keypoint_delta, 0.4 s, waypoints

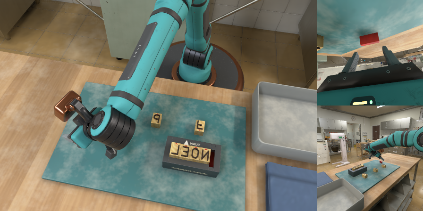R -244 678 388, -63 67 39, -52 1 -85, 70. Camera 745, 0 82 57, 100 -1 0

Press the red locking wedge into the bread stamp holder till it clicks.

R501523493502501500501501501
